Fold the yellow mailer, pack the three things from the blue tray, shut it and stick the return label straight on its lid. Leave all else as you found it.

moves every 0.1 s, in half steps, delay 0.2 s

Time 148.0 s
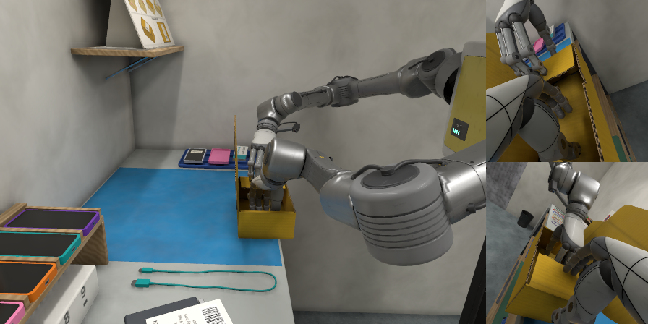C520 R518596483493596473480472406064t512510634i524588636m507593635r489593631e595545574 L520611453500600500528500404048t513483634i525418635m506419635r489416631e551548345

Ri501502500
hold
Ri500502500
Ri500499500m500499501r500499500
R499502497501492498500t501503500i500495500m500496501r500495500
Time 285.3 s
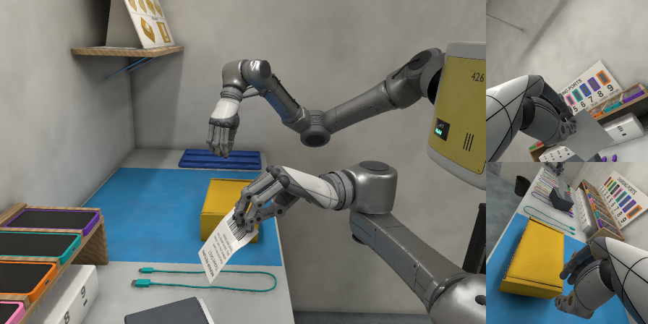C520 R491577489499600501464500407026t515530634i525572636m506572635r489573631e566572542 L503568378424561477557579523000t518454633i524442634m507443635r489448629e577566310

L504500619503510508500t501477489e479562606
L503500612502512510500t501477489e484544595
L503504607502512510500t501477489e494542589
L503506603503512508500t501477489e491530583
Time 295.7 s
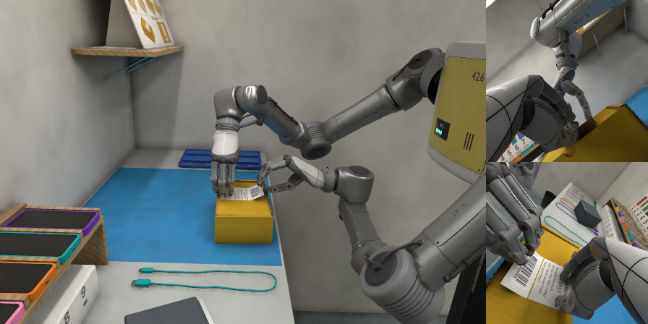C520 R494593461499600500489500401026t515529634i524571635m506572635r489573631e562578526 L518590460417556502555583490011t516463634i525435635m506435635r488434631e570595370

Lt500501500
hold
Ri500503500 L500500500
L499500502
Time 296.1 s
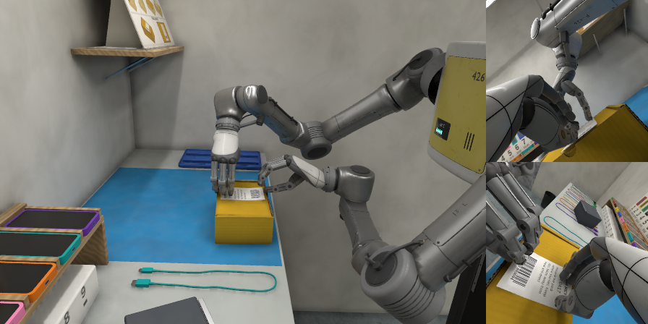C520 R494593461499600500489500401026t515529634i525571636m506572635r489573631e562578526 L518590460417556502556583490012t516464634i525435635m506435635r488434631e571595370

Rm500503501
hold
hold
R502506501 L522488489e501500494
R502496501 L542478472e506502480
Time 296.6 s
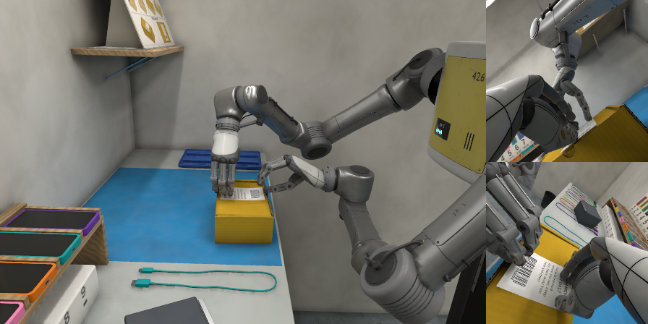C520 R494593461499600500489500401027t515529634i525573635m506572635r489573631e562578526 L518590460417556502556583490012t516464634i525435635m506435635r488434631e571595370

R502484501i500500501m500503502 L539472434e509500444
R507474499500498500500t500499500i500499500 L523468399e509490408
R539476495500492500500t500502500m500499500 L514468386e509480392
R570486491500488500500t500502499i500499499m500497498 L511470388e512472394
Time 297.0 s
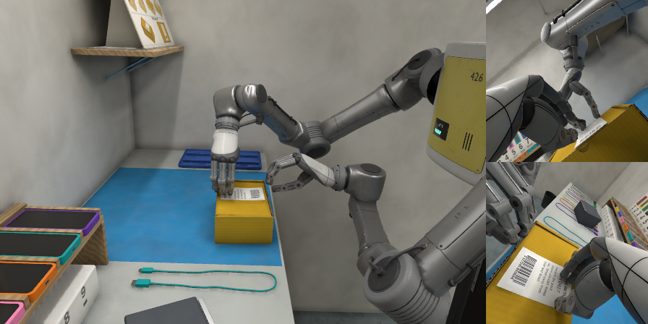C520 R494592461500600500489500401031t515527635i525574636m506574636r489573631e561578526 L524586454417556502556582490012t516464634i525435635m506435635r488434631e572595364

R582498498500490500500 L506472393e517466394
R578508502m500499499 L503472394e520460391
R551522502t500501500 L500472392e526450389
R522528500 L497472393e531440388
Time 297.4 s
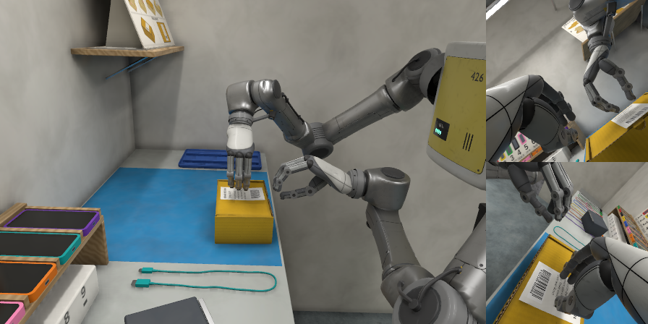C520 R506589460499600500495500400028t515528634i525572635m506572635r489573631e566580530 L526580430417556503556582490012t516464634i525435635m506435635r488434631e574589341

R507524499 L491474392e537428389
R502514501 L489478400e539424399
L494486438e525448439
R502504501 L498494481
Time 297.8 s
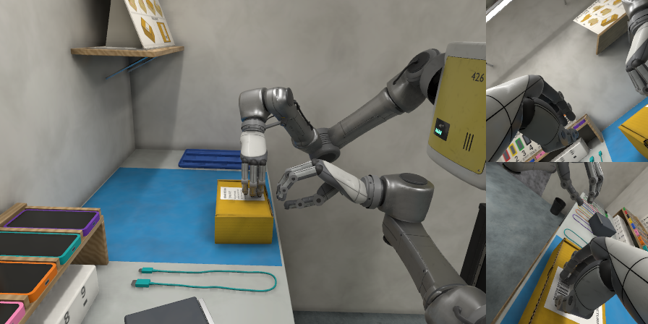C520 R512594461499600500496500400027t515529634i525572635m506572635r489573631e571585531 L525574406417556503556582490012t516464634i525435635m506435635r488434631e581576316

R499488502
R499474502
R499476502
hold
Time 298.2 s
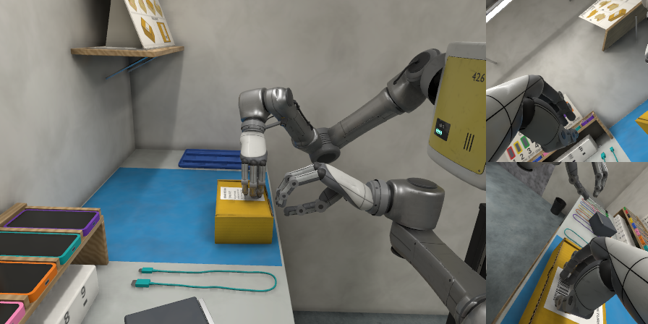C520 R512593461500600500496500400027t515529634i525572635m506572635r489573631e571584531 L524573398417556502556582490012t516464634i525435635m506435635r488434631e585570307

hold
hold
L502498501
hold
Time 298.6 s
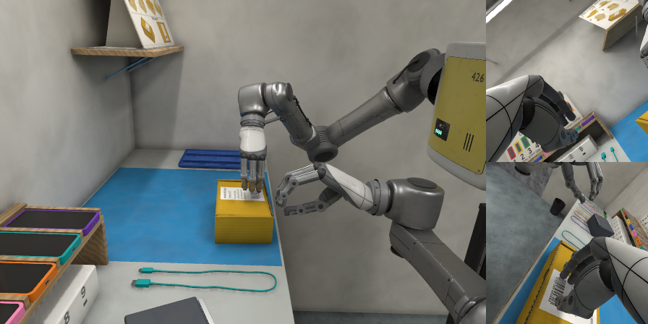C520 R512590461500600500496500400027t515529634i525572635m506572635r489573631e569583532 L524573398417556502556583490012t516464634i525435635m506435635r488434631e585570308

R503498499
L504498502
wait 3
R502462505500512500500t499496500i500504500m500504500r500504500 Lt499504500i500496500m500495500r500496500
R502428513500524500500t499492500i500507500m500508500r500507500e483470520 Lt499508500i500492500m500492500r500492500
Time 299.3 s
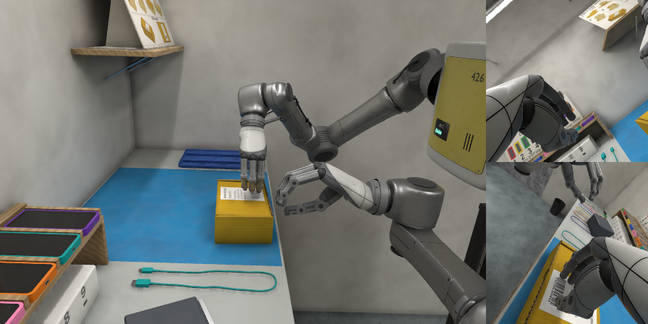C520 R512590461500600500496500400027t515529634i525572635m506572635r489573631e569583531 L524572399417556502556583490012t516464634i525435635m506435635r488434631e585570308

R500426534500538500500t498490500i500510500m500510500r500510500e492462546 Lt498510500i500489500m500490500r500490500
R498444560500548500500t498489499i500511500m500511500r500510500 Lt498511500i500489500m500489500r500489500
R497458593500552500500t498489499i500511500m500511500r500511500 Lt498511500i500489500m500489500r500489500
R494466621500552500500t498489500i500511500m500511500r500511500 Lt498511500i500490500m500489500r500489500
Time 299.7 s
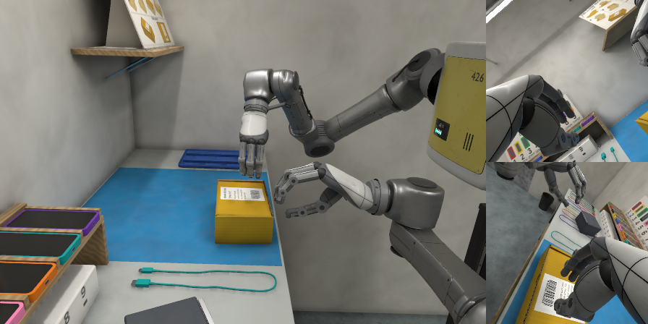C520 R512579464500600500479500402041t514522634i525580635m506580635r488580631e567578537 L524572398417556502556583490027t515471634i525428635m506428635r488427631e585570308

R491476651500552500500t498490500i500509500m500509500r500510500e562492573 Lt498511500i500489500m500490500r500490500
R492486658500548500500i500506500m500506500e566494568 Lt498510500i500489500m500490500r500490500
R496494604500530500500 Lt498510499i500490500m500490500r500490500
R499498536 L503498499
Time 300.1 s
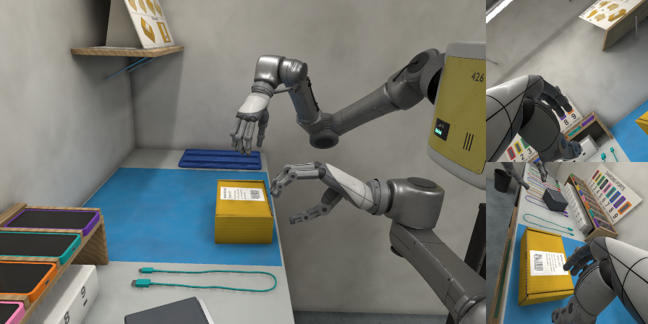C520 R510571489500600500443500418069t512509634i525594635m507594635r488594631e577576551 L524572399417556502556583490055t513485634i525414635m506413635r488413631e585570308

R499498502503502499500 Lt499504500
Lt500501500
hold
hold
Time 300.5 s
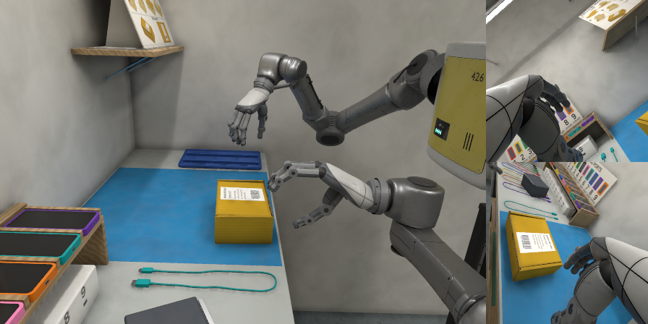C520 R509571503500600500432500427075t511506634i525596635m507596635r488597631e583575557 L524572399417556502556583490074t511495634i525404635m506404635r488403631e585570308

hold
hold
hold
hold
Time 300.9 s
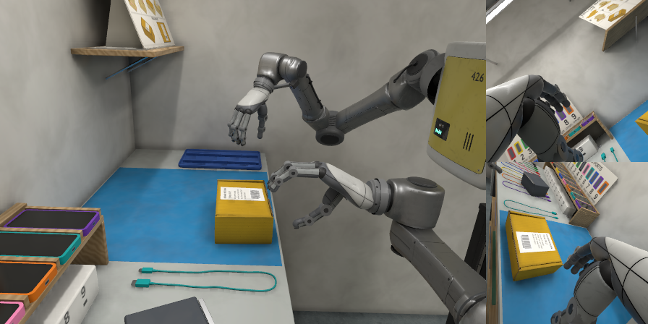C520 R509571503500600500432500427075t511506634i525596635m507596635r488597631e583575557 L524572399417556502556583490074t511494634i525404635m506404635r488403631e585570308

hold
hold
hold
hold
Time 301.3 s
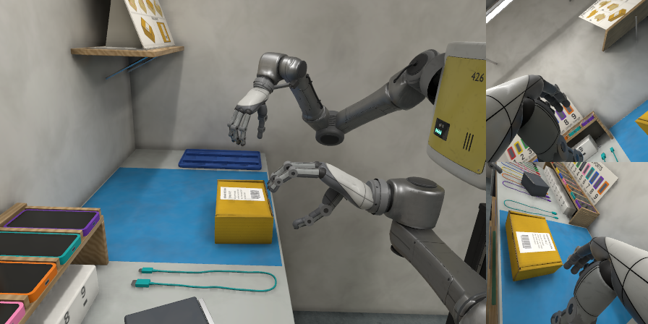C520 R509571503500600500432500427075t511506634i525596635m507596635r488597631e583575557 L524572399417556502556583490074t511494634i525404635m506404635r488403631e585570308

hold
hold
hold
hold
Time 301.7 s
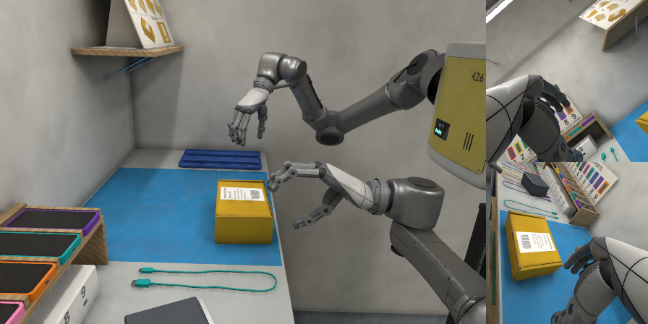C520 R509571503500600500432500427075t511506634i525596635m507596635r488597631e583575557 L524572399417556502556583490074t511494634i525404635m506404635r488403631e585570308

done
